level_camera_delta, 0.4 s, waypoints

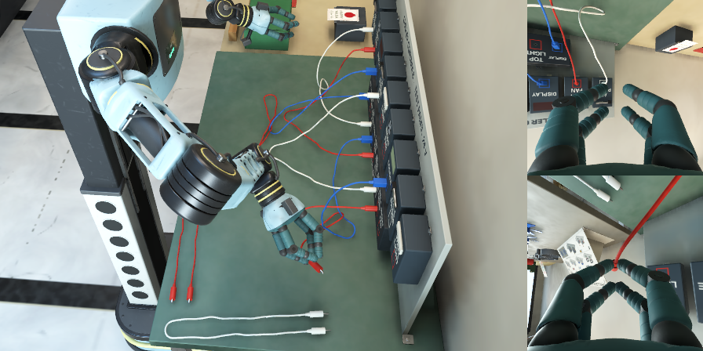R 91 904 554, 55 54 -64, 76 0 65, 2, tips 18 -9 131, 19 10 131, -19 7 131, -19 -6 131. L 74 884 1328, 89 38 25, -26 0 96, 18, tips 18 18 131, 19 -17 131, -19 -17 131, -19 17 131. Base. Camera 1112, 0 76 65, 100 0 0

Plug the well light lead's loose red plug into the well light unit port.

R541486475500441499498t500506497i500491497m500492496r500508496 L500500500500500500501t500500500i500499500m500500500r500500500 B500500500
